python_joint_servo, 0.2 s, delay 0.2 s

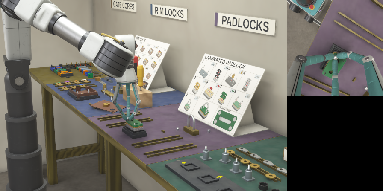R joints 54 48 -83 131 58 -90 75, 403 -136 64, 1 -1 -100, 99 11 1, 7, tips 0 -9 199, 10 6 199, -8 5 199. Torso joints 495. Base. Camera -130 -1791 628, 33 91 -26, 94 -34 -1
arm.servo_j([0.946, 0.838, -1.457, 2.280, 1.007, -1.577, 1.308])
arm.gripper.move(0.007)
arm.move_thumb(0.000, -0.009, 0.199)
arm.move_index(0.010, 0.006, 0.199)
arm.move_middle(-0.008, 0.005, 0.199)
torso.move(0.495)
base.move(0.000, 0.000, 0.000)

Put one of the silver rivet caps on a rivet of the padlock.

arm.gripper.move(0.009)
arm.move_thumb(0.000, -0.011, 0.199)
arm.move_index(0.011, 0.006, 0.199)
arm.move_middle(-0.010, 0.005, 0.199)
